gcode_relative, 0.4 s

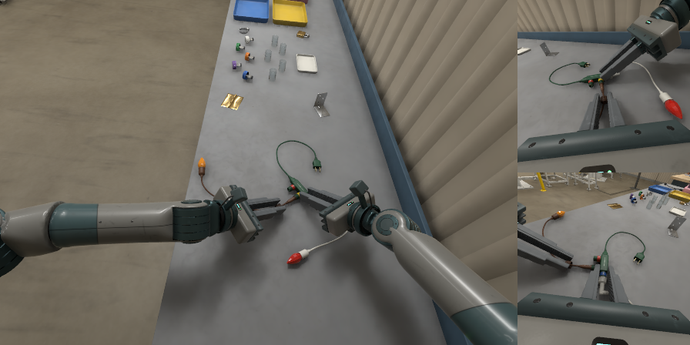R 728 -442 24, 65 46 -60, 58 -82 0, 19. L 686 -358 21, 47 -73 -51, -84 -54 0, 17. Camera 342 -268 626, 60 -5 -80, 3 -100 8

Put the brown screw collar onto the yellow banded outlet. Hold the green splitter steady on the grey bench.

T1 G91 G1 X0.0 Y-0.1 Z0.0 A0.0 B0.0 C0.0 S0.0
T2 G91 G1 X0.5 Y-0.2 Z0.1 A0.0 B0.1 C0.4 S11.3
